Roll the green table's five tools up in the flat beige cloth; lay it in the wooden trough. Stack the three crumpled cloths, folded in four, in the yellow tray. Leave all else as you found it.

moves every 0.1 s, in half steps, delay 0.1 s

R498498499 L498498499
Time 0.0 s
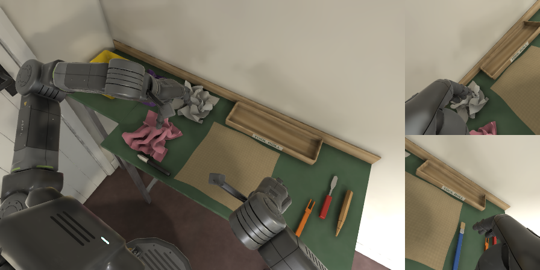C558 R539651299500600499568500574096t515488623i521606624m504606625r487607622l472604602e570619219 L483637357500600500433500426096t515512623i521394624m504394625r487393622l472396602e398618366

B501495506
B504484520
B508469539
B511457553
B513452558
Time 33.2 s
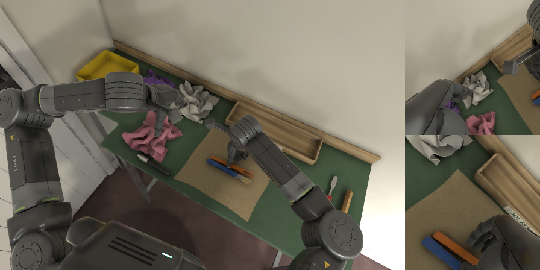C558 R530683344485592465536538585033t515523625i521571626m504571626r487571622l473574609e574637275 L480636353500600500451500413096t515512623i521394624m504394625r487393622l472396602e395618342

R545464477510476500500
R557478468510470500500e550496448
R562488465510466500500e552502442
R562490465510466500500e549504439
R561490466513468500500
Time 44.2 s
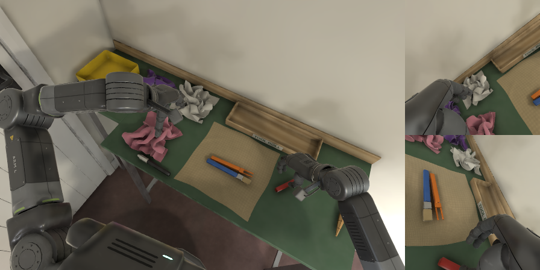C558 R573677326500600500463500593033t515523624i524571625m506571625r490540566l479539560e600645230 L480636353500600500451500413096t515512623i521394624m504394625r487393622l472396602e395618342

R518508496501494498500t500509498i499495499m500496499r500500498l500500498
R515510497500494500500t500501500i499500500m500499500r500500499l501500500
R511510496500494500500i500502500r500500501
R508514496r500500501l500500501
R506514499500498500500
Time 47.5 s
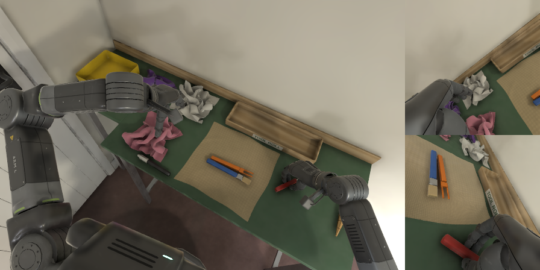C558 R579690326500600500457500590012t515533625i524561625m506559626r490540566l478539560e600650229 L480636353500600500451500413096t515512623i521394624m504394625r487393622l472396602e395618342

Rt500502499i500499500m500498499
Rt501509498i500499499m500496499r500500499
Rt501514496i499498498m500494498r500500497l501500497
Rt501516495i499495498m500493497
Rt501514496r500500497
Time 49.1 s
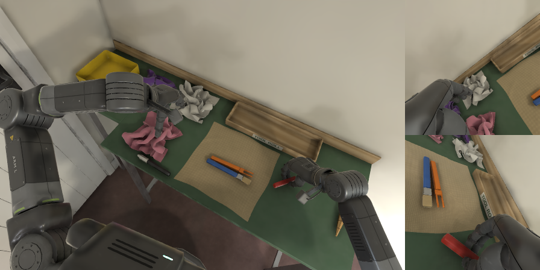C558 R576684327500600499464501593009t515534624i524559625m507558625r490541557l479541552e600646230 L480636353500600500451500413096t515512623i521394624m504394625r487393622l472396602e395618342

R445492523494530498500r500501499l500501499
R445492523494530498500
R443492522494530498500
R445492523496530499500
R445494523494530501500e477484556
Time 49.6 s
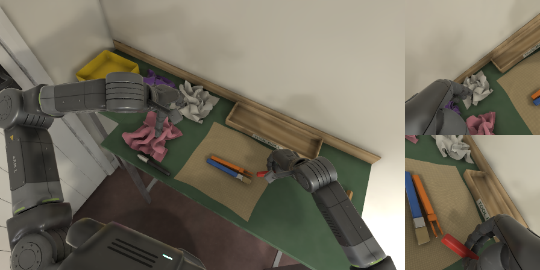C558 R561681333501600493492507599009t515534624i524559625m507558625r490542556l478542551e596643244 L480636353500600500451500413096t515512623i521394624m504394625r487393622l472396602e395618342

R442494523493530500500
R439494527493530500500
R435498529494530501500
R436500531493530502500
R437500530493530502500
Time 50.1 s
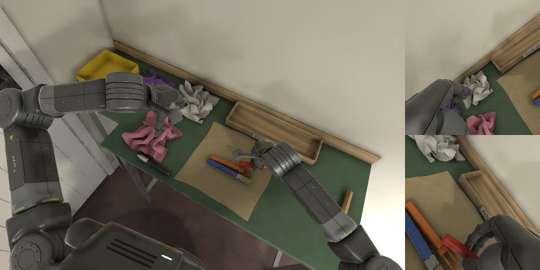C558 R546681340498599487518513598009t515534624i524559625m507558625r490542556l478542551e588640260 L480636353500600500451500413096t515512623i521394624m504394625r487393622l472396602e395618342

R436500531493530502500
R437502530493528502500e446488564
R443508525494526501500
R455514519494522501500
R473518512497514500500
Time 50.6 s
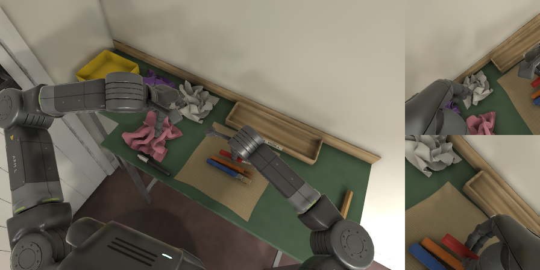C558 R530683348492598482541519589009t515534624i524559625m507558625r490542556l478542551e575639275 L480637353500600500451500413096t515512623i521394624m504394625r487393622l472396602e395618342

R486518505499508502500
R496512499
hold
hold
hold
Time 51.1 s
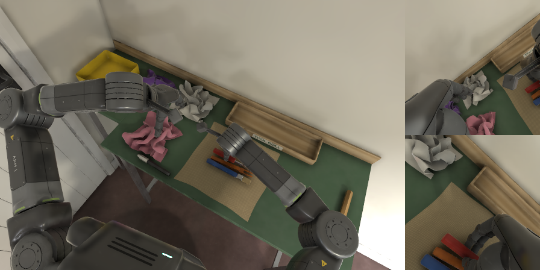C558 R527686349490598481545521587009t515534624i524559625m507558625r490542556l478542551e573640276 L480636353500600500451500413096t515512623i521394624m504394625r487393622l472396602e395618342

hold
hold
R504498498
hold
Rt500513496i499495499m499491496r500501500
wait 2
R501500496500498500500
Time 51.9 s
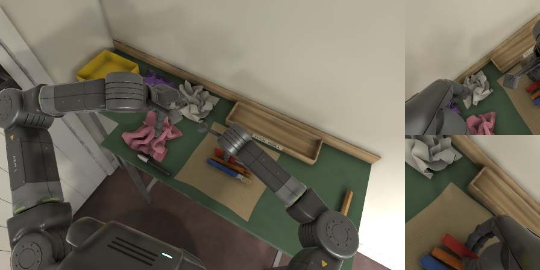C558 R527686349490598482545521587009t515534624i523559625m506558625r490543556l478542551e573641276 L480636353500600500451500413096t515512623i521394624m504394625r487393622l472396602e395618342

R501504496500496500500
R501508496500494500500
R498508496500494500500
R498508496500494500500
hold
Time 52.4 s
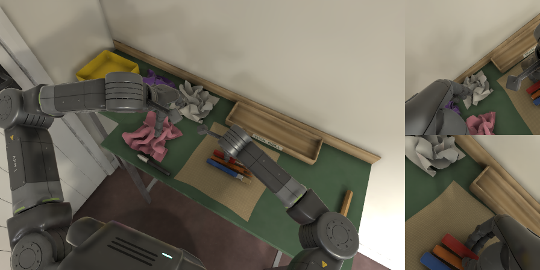C558 R527688349491598481542521588009t515534624i523559625m506558625r490543556l478542551e574642276 L480636353500600500451500413096t515512623i521394624m504394625r487393622l472396602e395618342

hold
hold
R501498498
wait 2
Rt500506498i500497499m500496498
Rt499500500i500499500m500499500
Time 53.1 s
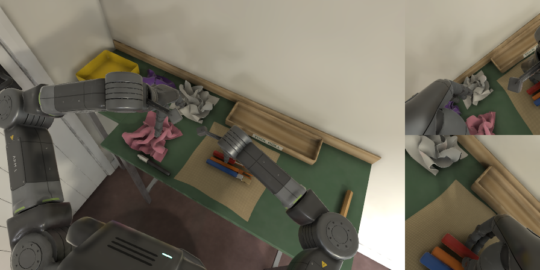C558 R527689349491598481541521589009t515534624i523559625m506558625r490543556l478542551e574642275 L480636353500600500451500413096t515512623i521394624m504394625r487393622l472396602e395618342

Rt500499500i500501500m500501500
Rt500499500i500502500m500502500
Rt500499500i500503500m500503500
Rt500498500i500503500m500503500
Rt500497500i500503500m500503500
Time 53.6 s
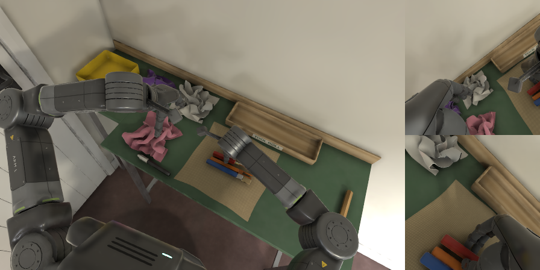C558 R527689349491598481541521589014t515532625i524562626m506561626r490543556l478542551e574642275 L480636353500600500451500413096t515512623i521394624m504394625r487393622l472396602e395618342

Rm500503500r500498502l500499501
Rr500497504l501498505
Rr500498506l500499503
Rr500499504l501498506
hold
